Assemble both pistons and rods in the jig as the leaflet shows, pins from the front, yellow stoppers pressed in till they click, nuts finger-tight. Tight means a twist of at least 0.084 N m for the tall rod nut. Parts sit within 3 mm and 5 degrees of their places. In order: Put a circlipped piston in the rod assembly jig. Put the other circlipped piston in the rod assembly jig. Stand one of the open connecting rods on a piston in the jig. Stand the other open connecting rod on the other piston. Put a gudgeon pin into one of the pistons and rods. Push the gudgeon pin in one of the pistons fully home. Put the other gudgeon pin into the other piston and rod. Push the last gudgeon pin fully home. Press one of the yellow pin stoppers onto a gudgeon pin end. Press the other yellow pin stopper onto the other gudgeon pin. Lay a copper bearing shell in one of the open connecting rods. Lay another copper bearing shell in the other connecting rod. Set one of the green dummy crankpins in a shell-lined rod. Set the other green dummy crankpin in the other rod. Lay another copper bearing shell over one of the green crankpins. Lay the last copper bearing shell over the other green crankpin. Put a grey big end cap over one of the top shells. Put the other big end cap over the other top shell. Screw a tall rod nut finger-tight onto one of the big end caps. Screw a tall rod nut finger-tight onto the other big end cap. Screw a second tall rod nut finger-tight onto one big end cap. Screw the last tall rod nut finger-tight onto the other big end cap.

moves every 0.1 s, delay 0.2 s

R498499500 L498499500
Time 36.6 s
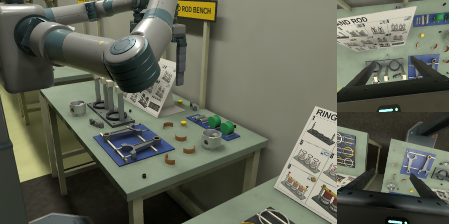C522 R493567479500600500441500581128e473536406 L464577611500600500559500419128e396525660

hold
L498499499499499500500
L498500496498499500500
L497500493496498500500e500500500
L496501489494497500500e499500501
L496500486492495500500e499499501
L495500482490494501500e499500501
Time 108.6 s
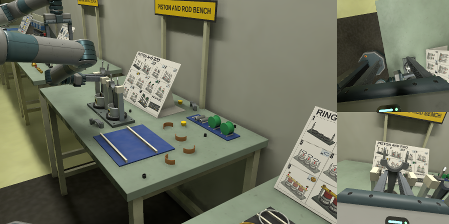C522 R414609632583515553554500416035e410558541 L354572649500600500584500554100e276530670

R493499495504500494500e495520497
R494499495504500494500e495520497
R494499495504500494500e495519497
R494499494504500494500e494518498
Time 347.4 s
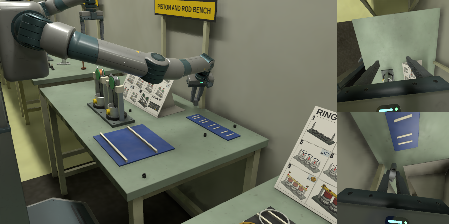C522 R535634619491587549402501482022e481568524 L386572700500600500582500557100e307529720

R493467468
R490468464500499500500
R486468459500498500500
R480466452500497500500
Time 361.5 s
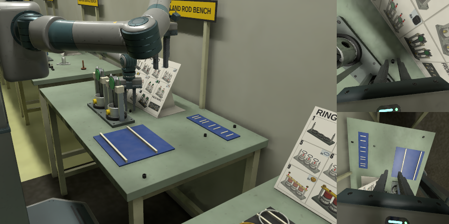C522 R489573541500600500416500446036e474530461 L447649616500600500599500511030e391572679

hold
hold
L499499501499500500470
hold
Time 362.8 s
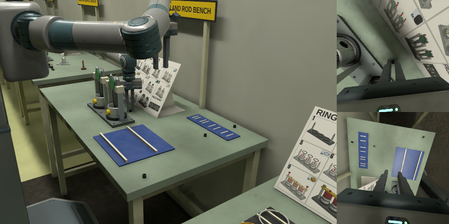C522 R489573541500600500416500446036e474530461 L447650616500600500599500512012e390572679

L499462502
L499459503
L499457504
L498457506
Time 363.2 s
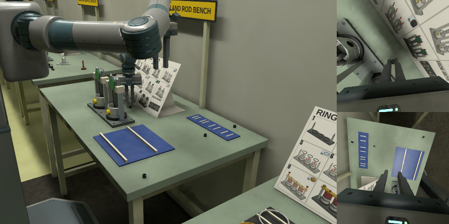C522 R489573541500600500416500446036e474530461 L447643616500600500599500512012e391568680

L497456507500501500500e502474508
L492456507500502500500e501472509
L488454506500504500500
L479450505500508501500
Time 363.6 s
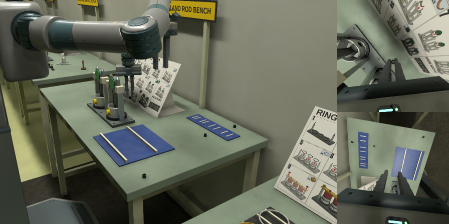C522 R489573541500600500416500446036e474530461 L447630618500600500599500511012e392561683

L472444504500511501500
L465437504500515501500
L458433505500518501500
L454433505500518501500
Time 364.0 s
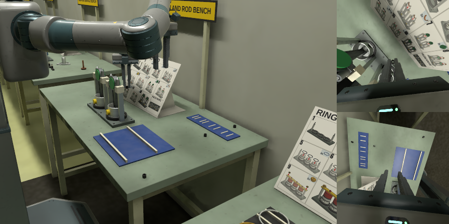C522 R489573541500600500416500446036e474530461 L442613619501600500600499503012e390549688

L451438505500517501500e484458519
Re501501502 L450447505500514501500e482452518
L451458505500510501500e480453517
L455472506500506501500
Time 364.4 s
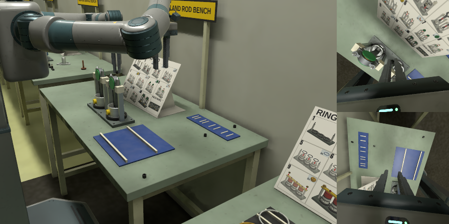C522 R489573541500600500416500446036e474530461 L428593620501600500599499485012e385536694

L462487506
L475500506
L487509505
L496510504
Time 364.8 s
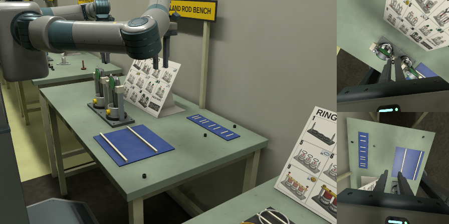C522 R489573541500600500416500446036e474531461 L417585622501600500598499478012e380528698

hold
hold
hold
hold
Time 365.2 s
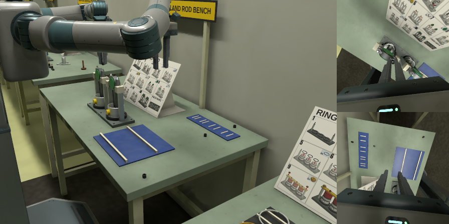C522 R489573541500600500416500446036e474531461 L414588623500600500598500478012e378530699

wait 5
L498499500
hold
hold
L498500499
L497502498
L497504497
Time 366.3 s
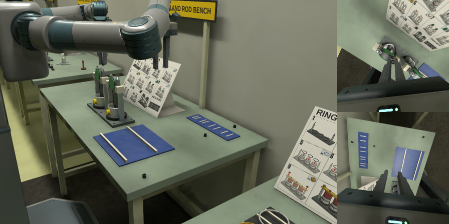C522 R489573541500600500416500446036e474531461 L414588623500600500598500478012e378530699

L497505497
L497505496
L496505496
L496505497
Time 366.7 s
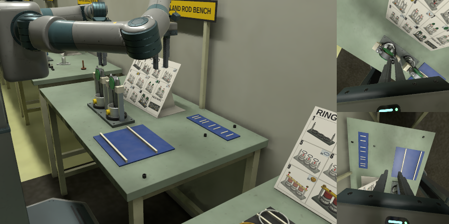C522 R489573541500600500416500446036e474531461 L414589622500600500598500478012e379531699

L497505498
L498506499
L498506500
L498507500
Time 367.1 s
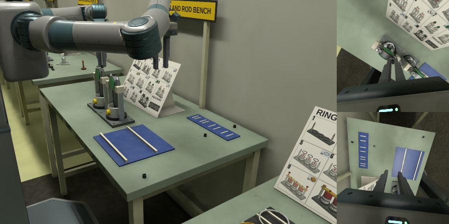C522 R489573541500600500416500446036e474531461 L413591621500600500598500478012e380532698

L498507500
L498506500
hold
hold
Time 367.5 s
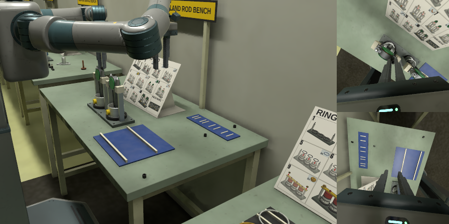C522 R489573541500600500416500446036e474531461 L413593621500600500598500478012e380534698

hold
hold
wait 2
L498500501500522500500
L498501501500544500500
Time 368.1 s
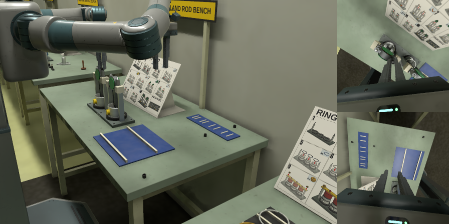C522 R489573541500600500416500446036e474531462 L413594621500600500598500478012e380534698

L498501501500564500500
L498501501500572500500
L498501501500576500500
L498501501500577500500
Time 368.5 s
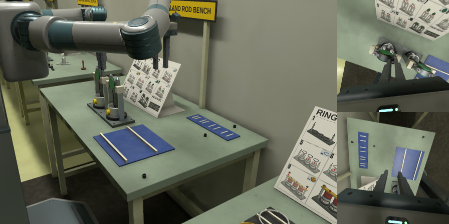C522 R489573541500600500416500446036e474531462 L413594621500600499580500439012e380535698

L498501501500577499500
L498501501500577499500
L498501501501577499500
L498501501501577500500
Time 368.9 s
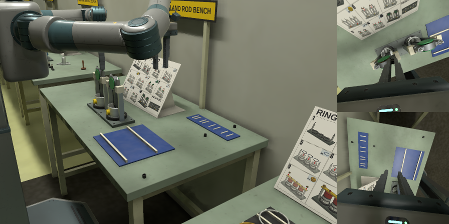C522 R489573541500600500416500446036e474531462 L413594621500600499522499402012e380536698

L498501501501577500500
L498501502501577500500
L498501502500577500500
L498501502500577499500
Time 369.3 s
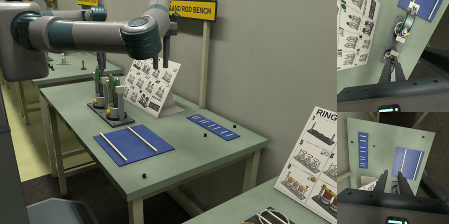C522 R489573541500600500416500446036e475531462 L413594620500600499445500416012e380538698

L498501502500577499500
L498501502501577499500
L498501502501577499500
L498501502501577499500
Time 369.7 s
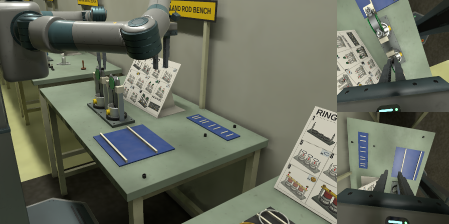C522 R489573541500600500416500446036e475531462 L413594620500600499402500482012e380539698

L499501502501578500500
L499501502501578500500
L499501501501577500500e501492500
L498501501500577499500e498486502
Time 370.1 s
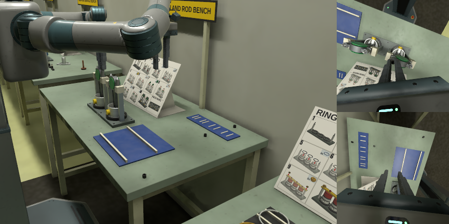C522 R489573541500600500416500446036e475531462 L413594621500600499425500566012e380541698

Re500498500 L498501501500577499500
L498501501500577499500
L498501501500577500500
L499501501500574500500
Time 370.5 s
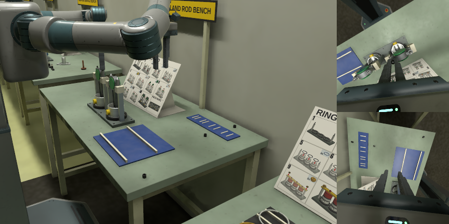C522 R489573541500600500416500446036e475531462 L413594621500600500486500599012e380538698

L499501501500555500500
L499501501500533500500
hold
hold
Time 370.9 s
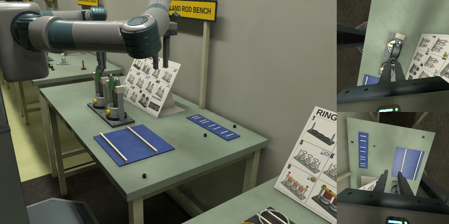C522 R489573541500600500416500446036e474530461 L413594621500600499558501582012e380538698

hold
hold
hold
hold
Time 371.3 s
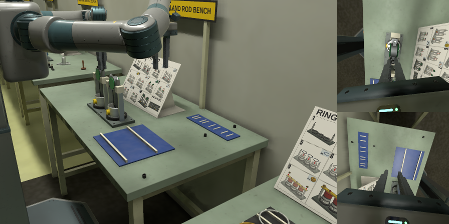C522 R489573541500600500416500446036e474530461 L413594621500600499568500574012e380538698

hold
hold
L499499500
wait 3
L498499501500500500514
L498500501500500500509
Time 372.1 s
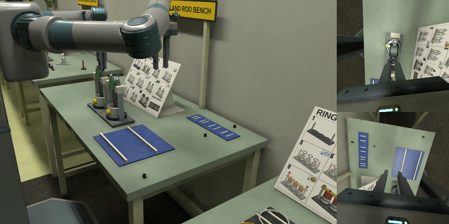C522 R489573541500600500416500446036e474530461 L413594621500600499568501573012e380538698

hold
hold
L498500500
L498500500500484499500e499485501
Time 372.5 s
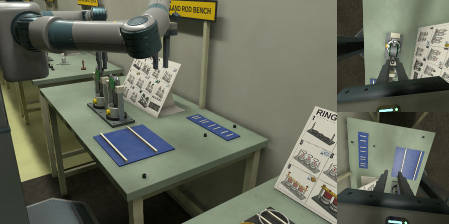C522 R489573541500600500416500446036e474530461 L413594621500600500568501573021e380538698

L498500500500461499500e498481501
L498499500500440500500
L498499500500429500500
L498499501500424500500
